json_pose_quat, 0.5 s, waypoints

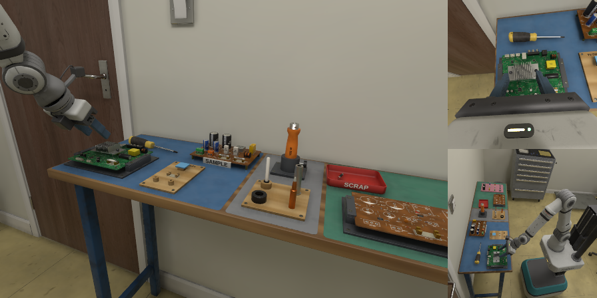R 569 71 94, 67 -6 -74, -11 -99 -1, 58. Base. Camera 11 -457 294, 91 26 -33, 28 -96 2
{"arm": {"position": [0.569, 0.071, 0.094], "rotation": [0.015, 0.932, -0.051, 0.359], "gripper": 0.058}, "base": [0.000, 0.000, 0.000]}

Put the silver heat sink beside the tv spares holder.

{"arm": {"position": [0.592, 0.067, 0.054], "rotation": [0.015, 0.932, -0.052, 0.359]}}
